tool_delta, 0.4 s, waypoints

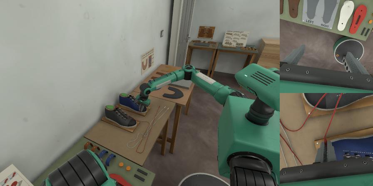R -5 746 906, -17 98 7, -87 -19 46, 6. L -103 450 117, 0 100 0, 41 0 91, 110. Base. Camera 817, -1 54 84, 100 2 0

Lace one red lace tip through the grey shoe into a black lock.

R428440515520500500495 L500501500500500500500 B500500500
